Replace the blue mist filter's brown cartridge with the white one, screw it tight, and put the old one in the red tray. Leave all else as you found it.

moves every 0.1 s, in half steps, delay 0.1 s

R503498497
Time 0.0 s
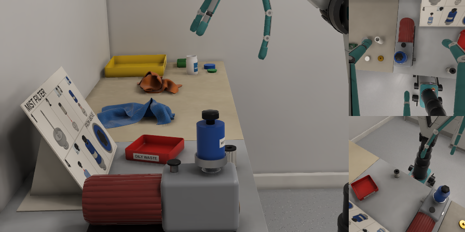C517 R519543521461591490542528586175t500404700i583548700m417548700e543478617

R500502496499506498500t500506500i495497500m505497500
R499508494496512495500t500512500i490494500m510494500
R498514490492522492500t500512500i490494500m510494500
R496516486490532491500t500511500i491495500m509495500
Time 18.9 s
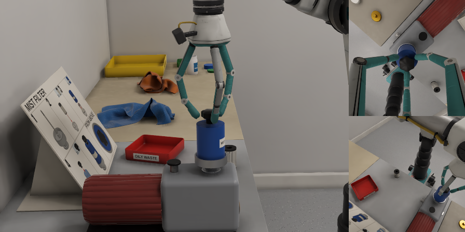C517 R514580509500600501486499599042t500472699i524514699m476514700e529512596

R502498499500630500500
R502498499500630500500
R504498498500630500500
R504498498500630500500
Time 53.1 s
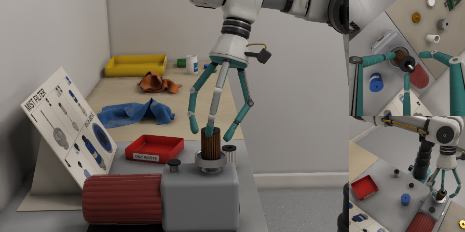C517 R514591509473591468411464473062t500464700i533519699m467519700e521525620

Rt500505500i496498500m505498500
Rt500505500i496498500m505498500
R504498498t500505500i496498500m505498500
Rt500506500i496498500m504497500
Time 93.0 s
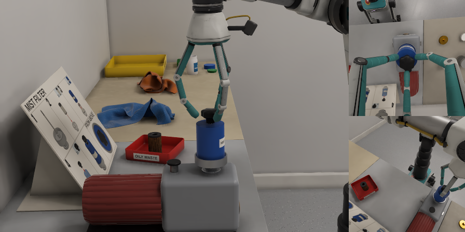C517 R513580509501600500442500419043t500472700i524514700m475514699e527518596

R504498498501504502500t500504500i497498500m502499500
R504498498501508502500t500509500i492496500m507496500
R504498498500516500500t500506500i491495500m510494500
R502500499500528500500t500501500i495497500m504498501
R502500499500562500500t500506498i494496498m504497498
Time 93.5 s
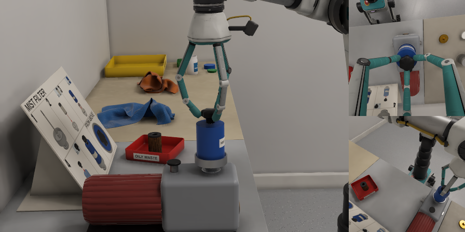C517 R514579509500600500438500422033t500477700i520511700m480512700e527517596

R502500499500596500500t500517495i482490493m516490494
R502500499500622500500t500525491i471486487m526483488e503486503
R500498500500630500500t500519494i476489491m521486492
R500498500500632500500
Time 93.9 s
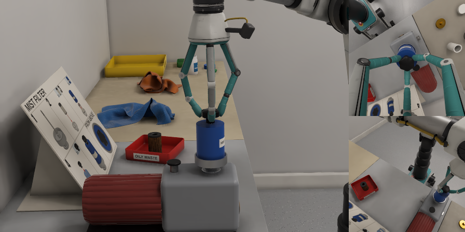C517 R514580508500600500408500460030t500479699i519510699m481512699e527516596

R502498499500632500500t500520493i474487489m523484490
R502498499500632500500t500522493i472486489m525482489
R502498499500632500500t500523492i470486488m527481488
R502498499500632500500t500524492i470485487
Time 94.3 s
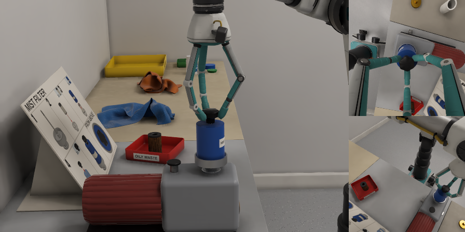C517 R514580508500600500408500539029t500479699i518510699m481512699e528513596

R503498501500632500500i469485487m528481487
R503498501500632500500m529480487
R503498501500632500500t500525491i468484486m529480486
R502498499500632500500
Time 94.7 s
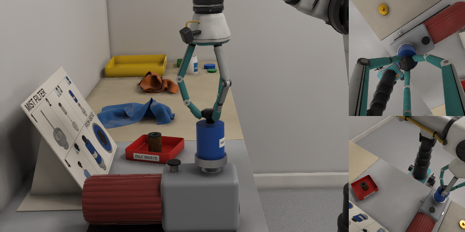C517 R514580508500600500464500593029t500480699i518510699m481511699e529511597

R502498499500632500500e509478496
R502498499500632500500
R504496498500632500500
R504496498500632500500
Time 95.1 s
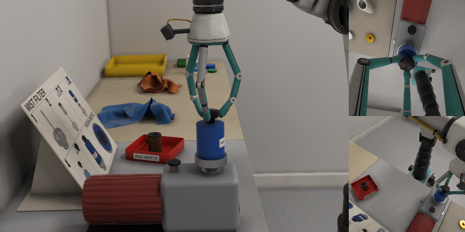C517 R513580509500600500542500591029t500480699i518511699m481512699e530507596

R504498498500632500500
R504498498500632500500
R504498498500632500500
R504498498500632500500
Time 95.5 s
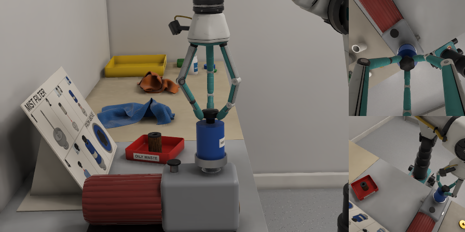C517 R513580509500600500595500532029t500480699i518510699m482512699e532504596

R504496498500632500500
R504498498500632500500t500524492i467485486m529479486
R503498497500632500500
R501498497500632500500e517474493
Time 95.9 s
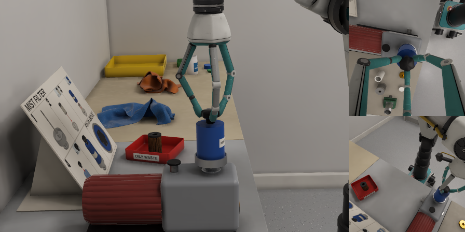C517 R514580509500600500589500454029t500480699i518510699m482512699e534500596

R501498497500632500500
R501496497500632500500
R501498497500624500500
R501498497500586500500
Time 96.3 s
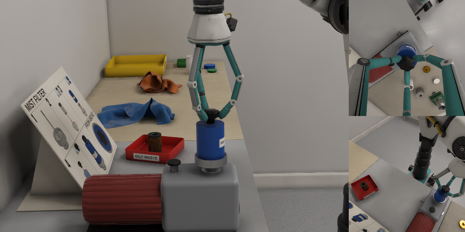C517 R514580509500600500528500404029t500480699i518511699m481511699e537495594

R501496497501544502500
hold
hold
hold
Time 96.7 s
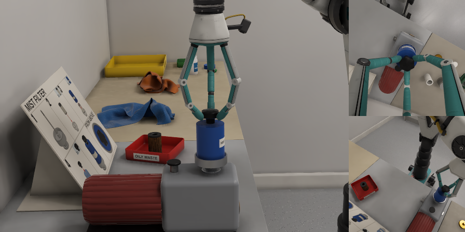C517 R514580509500600500490500400029t500480699i518511699m481511699e539493593

R499498498500496500500t500518494i475489490m522484490
R499498498500492500500t500506498i491496497m508494497
R499498498500484500500t500499500i501500500m499500500
R499498498500470500500t500499500i501501500m499501500
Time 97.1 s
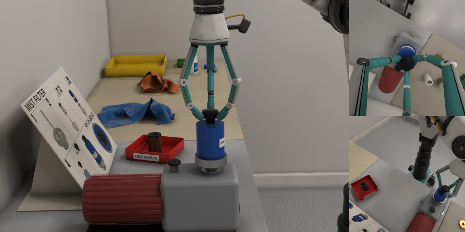C517 R514580509500600500492500400031t500478699i518511699m480511699e539493593

R502498499500436500500t500499500i501501500m499501500
R502498499500400500500t500499500i501501500m499502500
R502498499500376500500t500496500i505502500m496502500
R502498499500368500500t500496500m497502500
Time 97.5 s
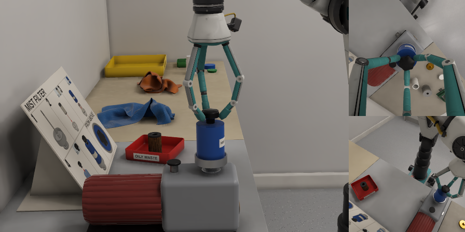C517 R514580509500600500534500406036t500476699i521512700m479513699e537495594

R502498499500366500500i503501500
R504498498501366502500
R504498498501366502500m499500500
R504500498500366500500
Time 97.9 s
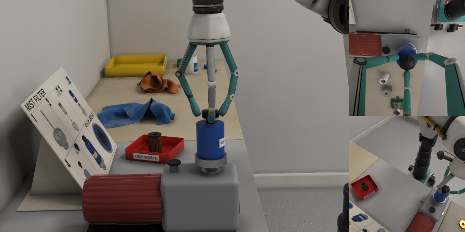C517 R514580509500600500592500460043t500472699i525514700m476514699e534500595

R502500499500366500500
R502500499500366500500
R502498499500366500500
R504498500500366500500e493516503
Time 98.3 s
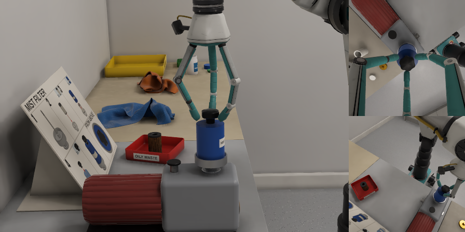C517 R513580508500600500592500540043t500472699i525514700m475514699e532505596

R502498499500366500500
R502498499500364500500
R502498499500364500500
R502498499498366501500
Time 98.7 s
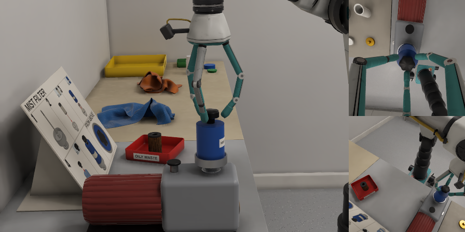C517 R514580508500600500523500597043t500472699i525514700m475514699e530509596

R503498501498366501500
R504498500500366500500
R504500500501366502500
R502498499500366500500
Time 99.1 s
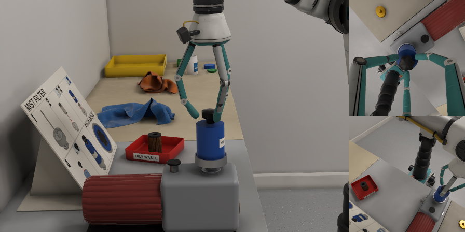C517 R514580509500600500444500583043t500472699i525514700m475514699e529512596

R502498499500366500500
R502498499500366500500
R502500499500366500500
R502498499500364500500
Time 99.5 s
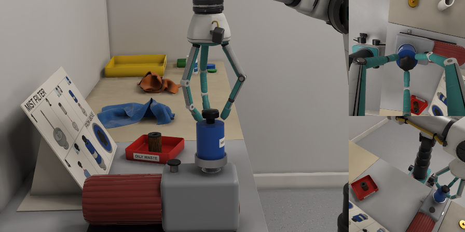C517 R514580509500600500403500526043t500472699i525514700m475514699e528514596

R502498499500364500500
R502498499500366500500
R504498498500366500500
R504498498501374502500
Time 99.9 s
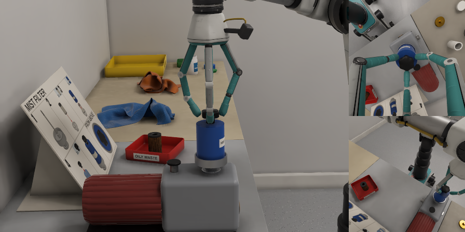C517 R514580509501600500415500447043t500472699i525514700m475514699e527517596

R502498499500410500500
R502498499500454500500
hold
hold
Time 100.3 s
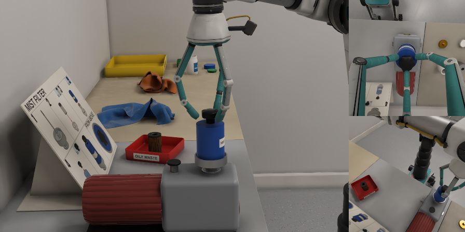C517 R514580508501600500451500413043t500472699i525514700m475514699e527518596

hold
R502498499500504500500t500502500i497498499m502499500
R502498499500508500500t500508500i492496499m507496500
R502498499500516500500t500511500i490495500m510494500
R504498498500528500500t500502499i496498499m504498499
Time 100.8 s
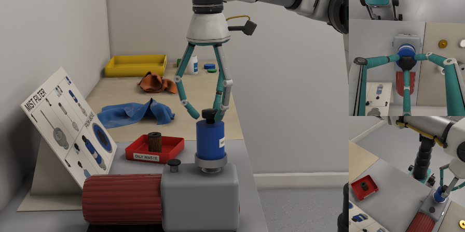C517 R513580508501600500450500414037t500475699i521512699m478513699e527518596

R504500498501562502500t500510496i487492495m512493495e503490501
R502500499500598500500t500519492i475486489m523486489
R502498499500624500500t500523492i471485488m527483488
R502498499500632500500
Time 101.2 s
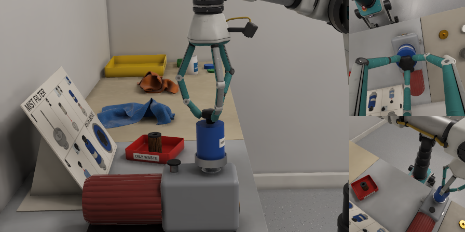C517 R514580508500600500424500435030t500478698i519509698m482511698e527517596

R502498499500634500500t500521493m525482489
R502498499500634500500i471486488
R502498499500634500500
R502498499500634500500e505482502
